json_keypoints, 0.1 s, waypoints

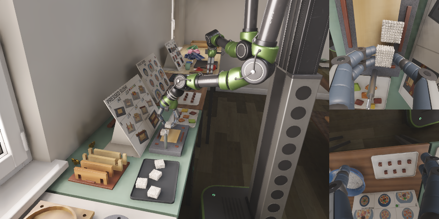R 195 -543 1009, 0 0 -100, 16 99 0, 126, tips 0 -75 146, 12 74 147, -12 74 147. L 448 19 864, 0 0 -100, 99 -15 0, 27, tips 0 23 145, 12 -21 146, -12 -22 146. Base. Camera 383 1096 1428, 7 -91 -41, -100 -8 0
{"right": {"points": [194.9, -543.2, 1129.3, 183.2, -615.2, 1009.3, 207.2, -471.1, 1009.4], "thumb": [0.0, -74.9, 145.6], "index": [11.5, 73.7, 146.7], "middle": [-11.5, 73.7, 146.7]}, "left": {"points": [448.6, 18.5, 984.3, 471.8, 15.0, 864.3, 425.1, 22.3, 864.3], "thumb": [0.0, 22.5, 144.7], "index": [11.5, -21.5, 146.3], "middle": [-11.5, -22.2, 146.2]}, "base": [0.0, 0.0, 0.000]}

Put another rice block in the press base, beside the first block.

{"right": {"points": [194.9, -542.3, 1129.8, 183.2, -614.4, 1009.8, 207.3, -470.3, 1009.8], "thumb": [0.0, -74.8, 145.6]}, "left": {"points": [448.5, 18.8, 960.3, 464.5, 16.1, 840.3, 431.9, 21.0, 840.3], "thumb": [0.0, 15.7, 142.8], "index": [11.5, -16.0, 145.1], "middle": [-11.5, -17.1, 145.0]}}
